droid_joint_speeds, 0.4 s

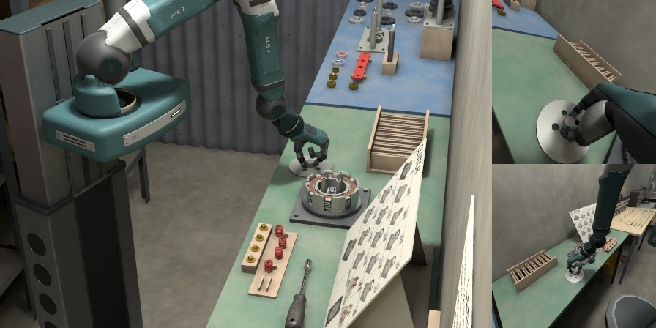R joints -58 56 116 -31 18, 309 444 19, -14 14 -98, 73 68 0, 8, tips 16 31 124, 16 63 124, 6 43 70. Torso joints 774. Base. Camera 1182 -1097 1041, -50 71 -50, 83 56 -2

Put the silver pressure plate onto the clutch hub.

[0.00, -0.12, 0.07, 0.04, 0.00, 1.00, -0.001, -0.002, 0.002, -0.002, 0.004, 0.002, 0.000, 0.000, -0.009, 0.000, 0.000, 0.000, 0.000]
